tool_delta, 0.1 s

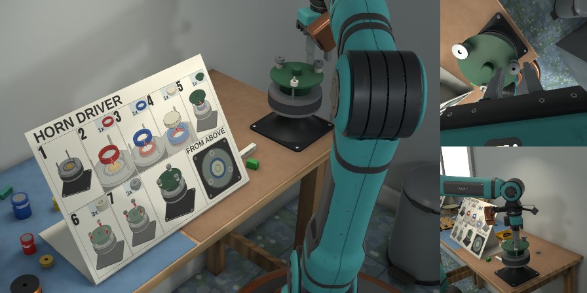R 236 626 1255, 0 100 0, 94 0 33, 36. Base. Camera 818, 0 58 82, 100 0 0

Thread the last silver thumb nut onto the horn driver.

R508491482500500485500 B500500500
